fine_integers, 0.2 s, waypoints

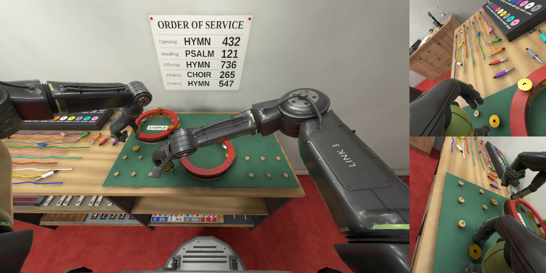R 398 160 29, 0 1 -100, 49 87 1, 38, tips 15 20 124, 24 73 125, 7 74 126, -10 40 66, -21 39 60. L 505 320 95, 0 -1 -100, 19 -98 1, 38, tips 15 -20 124, 24 -73 125, 6 -73 125, -10 -40 66, -21 -39 59. Base. Head 0 46. Camera 104 2 515, 70 0 -72, 0 -100 0
39796,16029,2928,-7980,-30312,-178,3807,1496,2011,12442,2353,7283,12514,663,7351,12563,-968,4029,6604,-2136,3883,5957,50525,31980,9468,31157,2972,-71,3773,1501,-2033,12421,2387,-7313,12537,609,-7297,12528,-993,-4010,6601,-2136,-3898,5911,0,0,0,14,7987

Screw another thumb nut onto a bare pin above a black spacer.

39798,16019,2914,-7978,-30320,-186,2888,1495,2710,12442,2353,6783,12514,663,6651,12563,-976,4048,6529,-2093,3871,5892,50515,31993,9470,31156,2975,-73,3805,1538,-1968,12423,2332,-7300,12521,608,-7292,12531,-996,-4010,6614,-2142,-3926,5920,-1,-9,-2,9,7987
